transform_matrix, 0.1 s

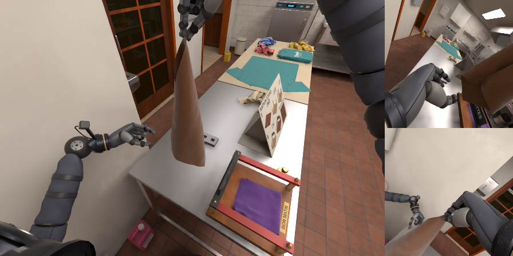R 474 118 612, 1 43 -90, 3 90 43, 0, tips 14 41 125, 17 51 126, 6 45 62, -10 43 56, -22 42 51. L 463 264 262, 9 -96 -27, -100 -9 -1, 23, tips 15 -20 124, 15 -73 125, 6 -43 74, -10 -40 67, -21 -39 59. Base. Head 14 45. Camera 129 20 696, 69 17 -71, 24 -97 0
right matrix: -1.000 0.028 0.011 0.474 0.030 0.904 0.427 0.118 0.002 0.427 -0.904 0.612; gripper: 0.000; thumb: 0.014 0.041 0.125; index: 0.017 0.051 0.126; middle: 0.006 0.045 0.062; ring: -0.010 0.043 0.056; little: -0.022 0.042 0.051
left matrix: 0.020 -0.996 0.090 0.463 -0.274 -0.092 -0.957 0.264 0.961 -0.005 -0.275 0.262; gripper: 0.023; thumb: 0.015 -0.020 0.124; index: 0.015 -0.073 0.125; middle: 0.006 -0.043 0.074; ring: -0.010 -0.040 0.067; little: -0.021 -0.039 0.059
base: 0.000 0.000 0.000
head: 0.244 0.784

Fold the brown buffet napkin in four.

right matrix: -0.984 0.162 0.074 0.478 0.178 0.890 0.420 0.120 0.002 0.427 -0.904 0.614; thumb: 0.016 0.055 0.120; index: 0.019 0.038 0.121; middle: 0.006 0.045 0.063; ring: -0.011 0.044 0.055; little: -0.021 0.041 0.051
left matrix: 0.039 -0.990 0.139 0.455 -0.254 -0.144 -0.956 0.264 0.966 0.002 -0.257 0.252; index: 0.014 -0.073 0.125; middle: 0.007 -0.043 0.075
